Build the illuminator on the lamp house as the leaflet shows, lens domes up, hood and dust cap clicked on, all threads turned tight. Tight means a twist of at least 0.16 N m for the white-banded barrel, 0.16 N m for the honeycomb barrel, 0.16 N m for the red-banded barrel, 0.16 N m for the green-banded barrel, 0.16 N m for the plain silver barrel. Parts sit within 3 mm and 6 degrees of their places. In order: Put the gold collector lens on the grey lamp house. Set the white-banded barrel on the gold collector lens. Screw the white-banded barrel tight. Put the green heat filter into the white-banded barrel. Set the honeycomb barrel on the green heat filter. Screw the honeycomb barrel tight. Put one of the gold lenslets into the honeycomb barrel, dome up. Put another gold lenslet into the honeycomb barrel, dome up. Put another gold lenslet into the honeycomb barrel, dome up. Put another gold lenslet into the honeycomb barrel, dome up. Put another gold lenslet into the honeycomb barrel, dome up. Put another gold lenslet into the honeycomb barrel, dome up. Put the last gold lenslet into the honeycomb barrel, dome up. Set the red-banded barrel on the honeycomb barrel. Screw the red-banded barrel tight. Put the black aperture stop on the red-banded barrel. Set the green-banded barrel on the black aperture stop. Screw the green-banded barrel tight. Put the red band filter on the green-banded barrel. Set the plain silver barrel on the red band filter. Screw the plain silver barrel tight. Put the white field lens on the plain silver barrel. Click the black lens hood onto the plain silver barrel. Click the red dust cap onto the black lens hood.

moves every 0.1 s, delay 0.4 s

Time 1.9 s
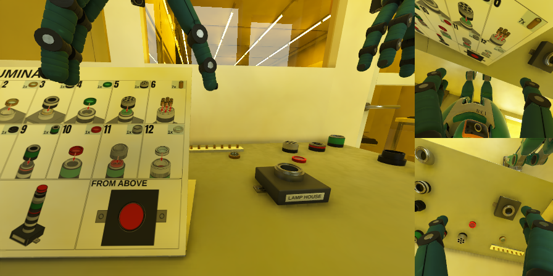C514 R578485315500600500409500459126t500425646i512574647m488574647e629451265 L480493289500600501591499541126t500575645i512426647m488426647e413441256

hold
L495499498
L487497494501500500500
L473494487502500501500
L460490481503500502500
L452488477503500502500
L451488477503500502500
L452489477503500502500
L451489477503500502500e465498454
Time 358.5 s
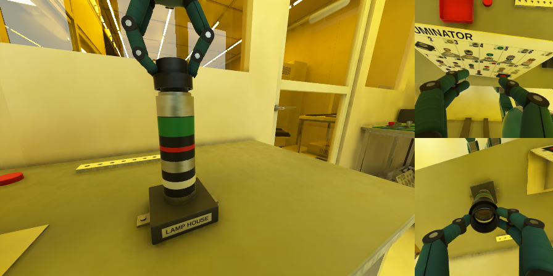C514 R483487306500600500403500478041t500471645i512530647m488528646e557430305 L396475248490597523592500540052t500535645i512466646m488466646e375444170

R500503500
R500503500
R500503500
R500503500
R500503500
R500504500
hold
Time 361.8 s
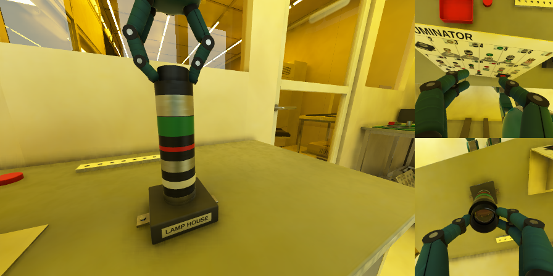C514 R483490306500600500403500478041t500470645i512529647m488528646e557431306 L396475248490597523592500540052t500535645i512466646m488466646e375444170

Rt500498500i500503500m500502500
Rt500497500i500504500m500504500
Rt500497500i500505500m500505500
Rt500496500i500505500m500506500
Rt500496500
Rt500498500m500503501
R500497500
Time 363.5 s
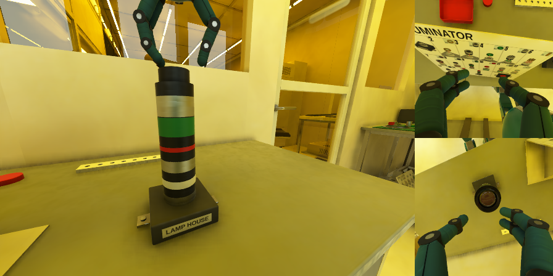C514 R486482316500600500400500494056t500463645i512536646m488536647e559430305 L396475248490597523592500540052t500535645i512466646m488466646e375444170

R509534528501518500500
R508537525500518500500
R507539523500517500500
R505540519501517500500e499515506
R505540515501516500500e498513505
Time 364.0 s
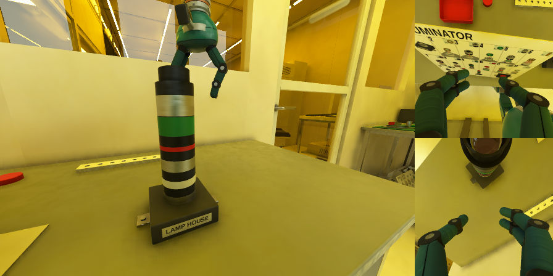C514 R491496333500600500403500524056t500463645i512536646m488536647e561436308 L396475248490597523592500540052t500535645i512466646m488466646e375444170

R503532508501512501500
R501521503501508501500
R500511501500504500500
hold
hold
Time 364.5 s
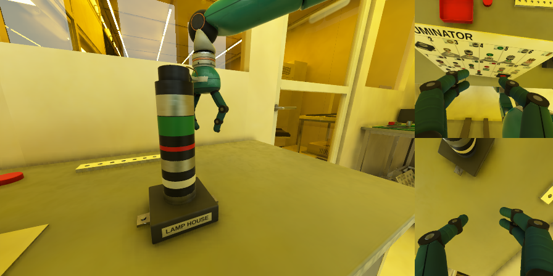C514 R495519344500600500417500555056t500463645i512536646m488536647e561446313 L396475248490597523592500540052t500535645i512466646m488466646e375444170

hold
B501501503
B504502511
B509504523
B514507536
B518510547
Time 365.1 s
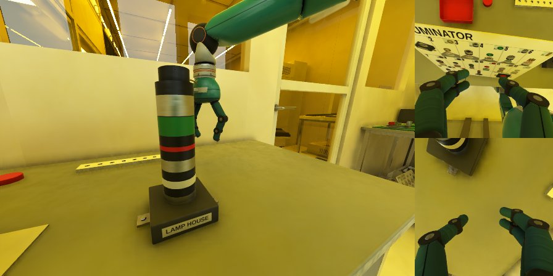C514 R495522344500600500419500558056t500463645i512536646m488536647e560448313 L396475248490597523592500540052t500535645i512466646m488466646e375444170

B521512556
B523513564
B525515569
B527516573
B527516575
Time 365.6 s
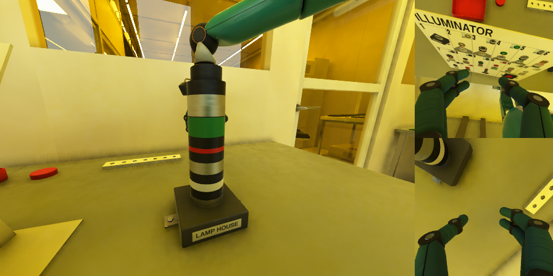C514 R495522344500600500419500558056t500463645i512536646m488536647e556448315 L396475248490597523592500540052t500535645i512466646m488466646e374444168

B527515574
B526515571
B524514567
B522513560
B519511551
